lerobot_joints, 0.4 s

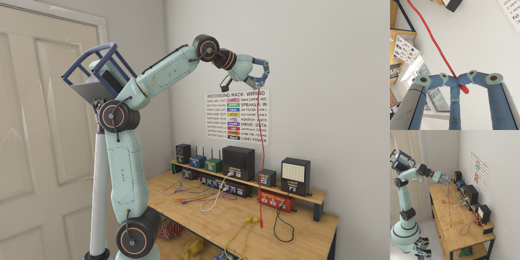R joints 53 -20 75 34 58 -52, 376 -230 684, 83 -38 -40, 52 27 81, 1, tips 0 -3 133, 11 7 133, -9 5 132. Torso joints 233. Base. Camera -325 -543 628, 72 68 -15, 68 -73 -5
{"j1.pos": 52.6, "j2.pos": -19.7, "j3.pos": 74.5, "j4.pos": 34.4, "j5.pos": 57.5, "j6.pos": -51.5, "grip.pos": 1, "thumb_x.pos": 0.0, "thumb_y.pos": -2.9, "thumb_z.pos": 133.3, "index_x.pos": 11.1, "index_y.pos": 6.9, "index_z.pos": 133.4, "middle_x.pos": -8.6, "middle_y.pos": 5.1, "middle_z.pos": 132.0, "t1.pos": 232.6, "forward.pos": 0.0, "left.pos": 0.0, "turn_left.pos": 0.0}

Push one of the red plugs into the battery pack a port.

{"j1.pos": 52.6, "j2.pos": -19.7, "j3.pos": 74.5, "j4.pos": 34.4, "j5.pos": 57.5, "j6.pos": -51.5, "grip.pos": 0, "thumb_x.pos": 0.0, "thumb_y.pos": 1.7, "thumb_z.pos": 130.1, "index_x.pos": 5.1, "index_y.pos": 3.0, "index_z.pos": 129.4, "middle_x.pos": -4.4, "middle_y.pos": 3.0, "middle_z.pos": 129.1, "t1.pos": 232.6, "forward.pos": 0.0, "left.pos": 0.1, "turn_left.pos": 0.0}
